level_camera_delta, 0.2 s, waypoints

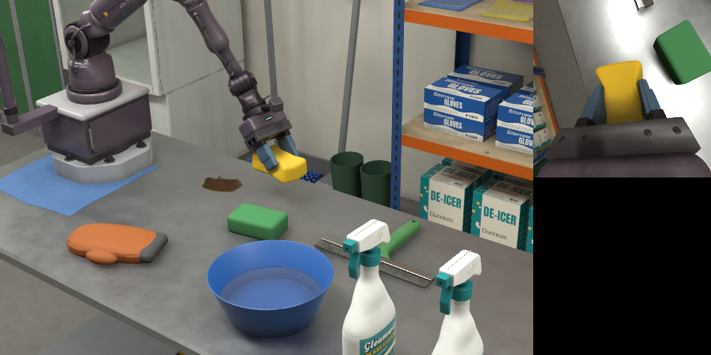R -9 828 1710, 42 77 -49, -76 0 -65, 48. Camera 926, -2 45 89, 100 5 0

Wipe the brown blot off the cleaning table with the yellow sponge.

R474501547500500500498
